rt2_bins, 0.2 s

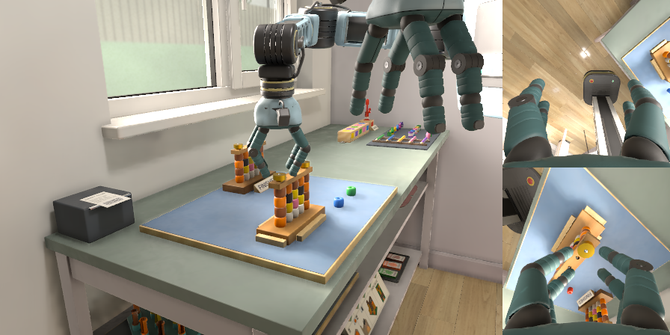R 480 -146 149, -2 -9 -100, 99 -16 0, 35, tips 19 -26 131, 19 25 131, -19 25 131, -19 -26 131. L 446 185 289, 0 0 -100, 0 -100 0, 112, tips 19 66 131, 19 -66 131, -19 -66 131, -19 66 131. Base. Camera 684 526 337, -21 -94 -26, -97 23 -4

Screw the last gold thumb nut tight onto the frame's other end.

0 134 129 126 128 128 208 179 128 130 128 128 126 128 128 126 128 128 130 128 128 128 128 128 128 128 0 128 128 128 128 128 128 128 128 128 128 128 128 128 128 128
